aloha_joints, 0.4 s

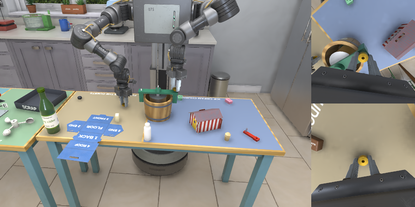R joints 78 25 -127 111 -53 -24 -158, 382 -206 22, 0 0 -100, 51 86 0, 28. L joints 103 11 -124 115 -56 -1 148, 436 114 185, 0 0 -100, 66 75 0, 27. Torso joints 851. Base. Camera 1457 125 702, -85 -10 -52, -12 99 1
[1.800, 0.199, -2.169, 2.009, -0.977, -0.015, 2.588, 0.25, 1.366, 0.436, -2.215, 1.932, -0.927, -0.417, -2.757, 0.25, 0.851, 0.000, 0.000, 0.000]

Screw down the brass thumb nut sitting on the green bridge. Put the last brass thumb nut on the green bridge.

[1.800, 0.201, -2.170, 2.009, -0.977, -0.015, 2.586, 0.00, 1.542, 0.415, -2.173, 2.089, -1.032, -0.315, -2.615, 0.00, 0.850, 0.000, 0.000, 0.000]
